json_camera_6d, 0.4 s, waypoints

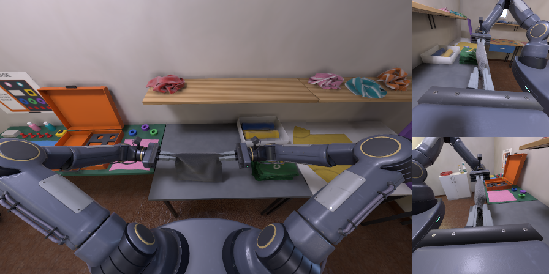R 71 91 630, -99 10 10, -1 -74 67, 10. L -148 90 630, 99 10 10, 0 75 -67, 9. Base. Head 0 48. Camera 774, 0 -67 -74
{"right": {"position": [0.071, 0.091, 0.630], "rotation": [-0.145, -0.665, -0.733, -0.006, -0.740, 0.672], "gripper": 0.010}, "left": {"position": [-0.148, 0.090, 0.630], "rotation": [0.144, -0.659, -0.738, -0.005, 0.745, -0.667], "gripper": 0.009}, "base": [0.000, 0.000, 0.000], "head": [0.002, 0.837]}

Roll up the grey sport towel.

{"right": {"position": [0.071, 0.091, 0.630], "rotation": [-0.143, -0.665, -0.733, -0.005, -0.740, 0.672], "gripper": 0.006}, "left": {"position": [-0.148, 0.090, 0.630], "rotation": [0.143, -0.660, -0.738, -0.003, 0.745, -0.667], "gripper": 0.006}, "base": [0.000, 0.000, 0.000], "head": [0.005, 0.836]}
